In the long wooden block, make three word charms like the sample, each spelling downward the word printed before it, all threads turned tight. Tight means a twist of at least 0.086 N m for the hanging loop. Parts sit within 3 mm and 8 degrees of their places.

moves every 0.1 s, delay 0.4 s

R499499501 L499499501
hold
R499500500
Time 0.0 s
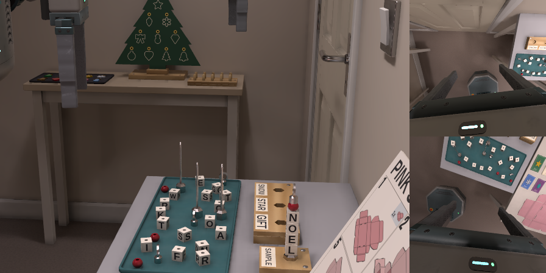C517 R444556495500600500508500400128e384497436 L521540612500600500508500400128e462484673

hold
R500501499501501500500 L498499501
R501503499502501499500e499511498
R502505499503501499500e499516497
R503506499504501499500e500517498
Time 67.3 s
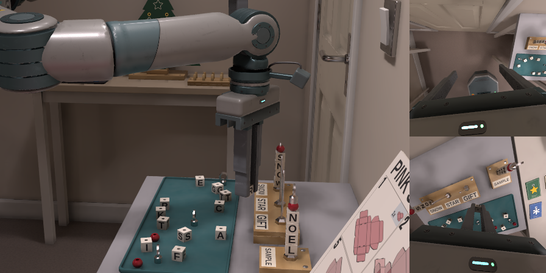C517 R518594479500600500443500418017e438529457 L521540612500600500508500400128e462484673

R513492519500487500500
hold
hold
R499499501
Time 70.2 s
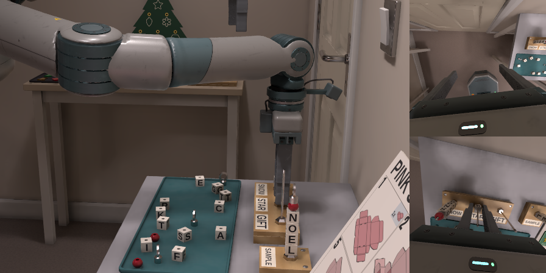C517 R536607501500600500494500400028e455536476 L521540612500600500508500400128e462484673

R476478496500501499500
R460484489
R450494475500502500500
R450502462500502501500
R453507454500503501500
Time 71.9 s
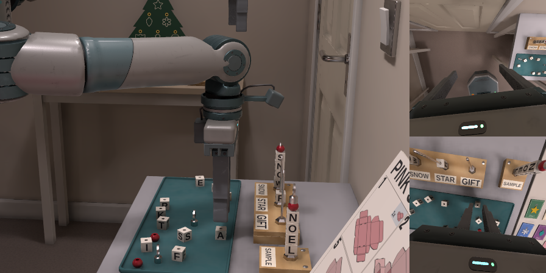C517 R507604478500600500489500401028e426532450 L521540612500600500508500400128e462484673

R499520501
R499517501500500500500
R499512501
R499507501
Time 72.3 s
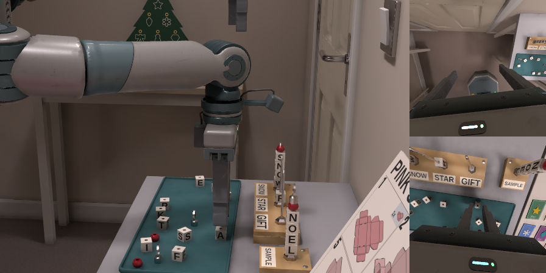C517 R507607478500600500489500401028e427533450 L520540612500600500508500400128e462484673

hold
hold
R499499500500500500472
hold
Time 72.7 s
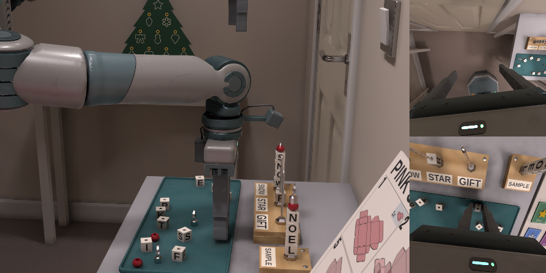C517 R507613478500600500489500401028e427535450 L520540612500600500508500400128e462484673

hold
R499498501
hold
hold
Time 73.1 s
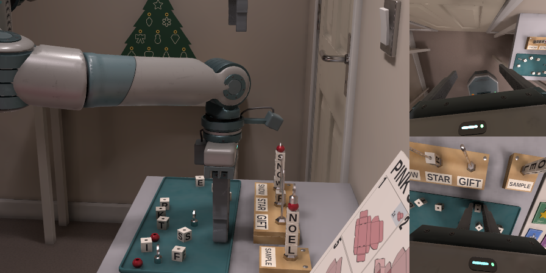C517 R507613478500600500489500401017e427536451 L520540612500600500508500400128e462484673

hold
R503492505
R509484510500499500500
R518471517
R525461522
R530455526500498500500
R531452528
R532452528
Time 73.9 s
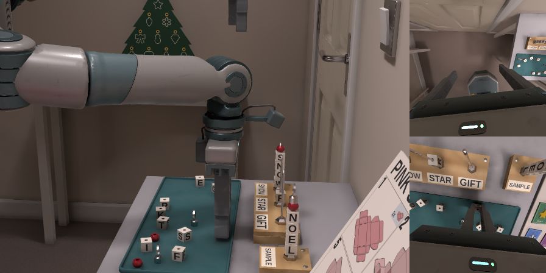C517 R508612479500600500489500401017e428535451 L520540612500600500508500400128e462484673

R532452528500498499500
R533455529
R533459530499498500500
R530471528499499500500
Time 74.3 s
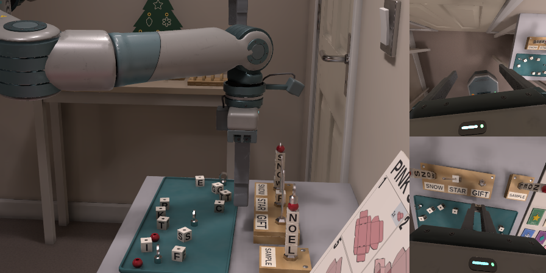C517 R518599486500600500491500400017e437532457 L521540612500600500508500400128e462484673

R525484523
R515494515
R507498507500499499500
hold
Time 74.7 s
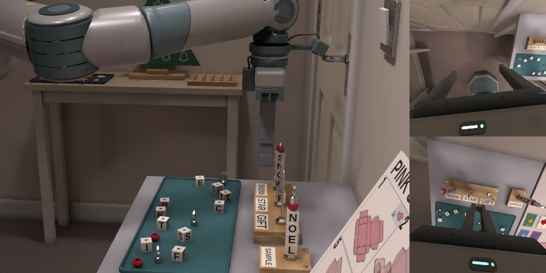C517 R529584495500600501493501400017e449527467 L520540612500600500508500400128e462484673

hold
hold
hold
R499503502
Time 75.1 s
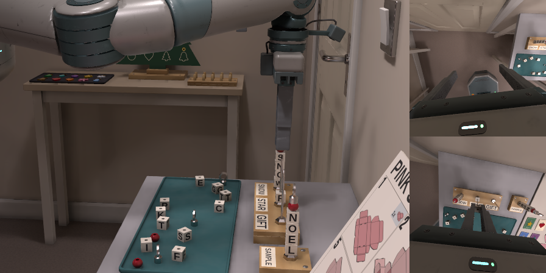C517 R536581501500600500494500400017e455525474 L521540612500600500508500400128e462484673

R499507502
R498511501
R498515501
R498524501
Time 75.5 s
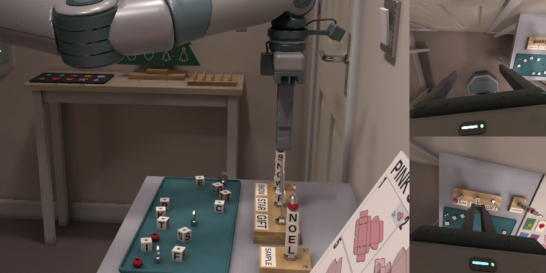C517 R536581501500600500494500400017e455525474 L520540612500600500508500400128e462484673

R499533501
R499539501
R499540501
R499532501
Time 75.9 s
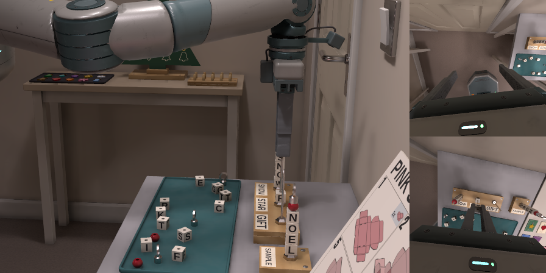C517 R536585501500600500494500400017e455526474 L520540612500600500508500400128e462484673

R499522501
R499510501
hold
hold
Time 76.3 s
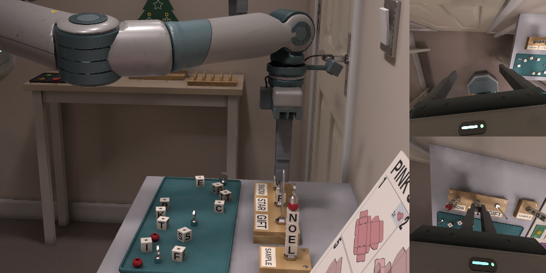C517 R536597501500600500494500400017e455532475 L521540612500600500508500400128e462484673

hold
R498499500500500500511
hold
hold
hold
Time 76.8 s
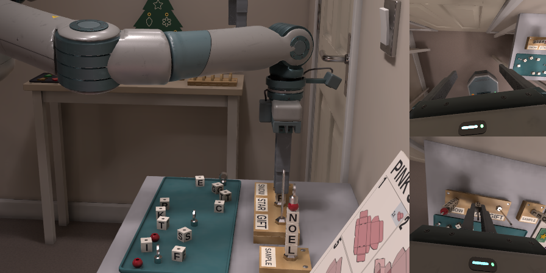C517 R536602501500600500494500400017e454534475 L520540612500600500508500400128e462484673

R499493501
R498485501500501500500
R488480503500505500500
R471481507500513500500
